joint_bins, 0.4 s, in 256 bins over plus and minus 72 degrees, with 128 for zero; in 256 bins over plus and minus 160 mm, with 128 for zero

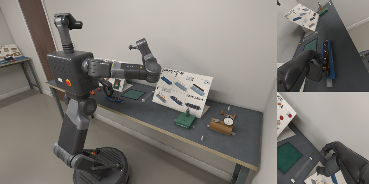R joints 73 58 -54 112 68 -82 33, 482 -249 301, 1 0 -100, 97 26 1, 47, tips 15 16 125, 24 78 125, 7 78 125, -10 41 66, -22 40 59. L joints 50 48 -83 125 47 -50 12, 299 61 43, 0 0 -100, -37 93 0, 22, tips 15 -28 125, 23 -65 125, 7 -65 125, -10 -40 66, -22 -39 60. Torso joints 390. Base. Camera -546 -960 699, 70 55 -45, 59 -80 -7

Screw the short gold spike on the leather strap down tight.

128 128 128 128 128 128 128 126 128 128 128 128 128 128 128 128 128 128 128 128 128 128 128 128 128 128 128 128 128 128 29 128 123 128 128 131 128 128 132 128 128 128 128 128 128 128 128 128 128 128
